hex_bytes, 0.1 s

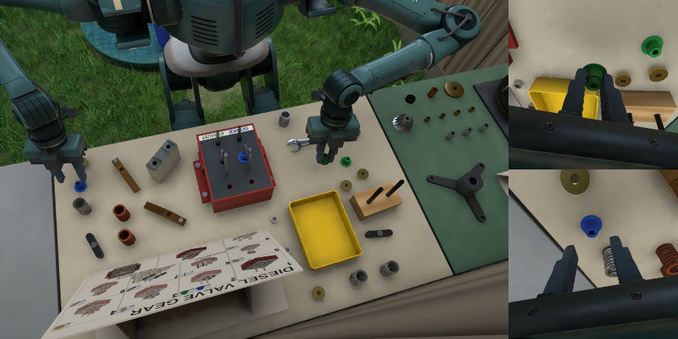R -395 822 361, 1 97 -25, 100 0 7, 41. L 220 798 418, 3 97 -26, 99 0 11, 19. Base. Camera 881, 5 90 43, 100 -5 0

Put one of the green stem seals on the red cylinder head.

800800800800800800A1B81773073C800800800EE2800800800
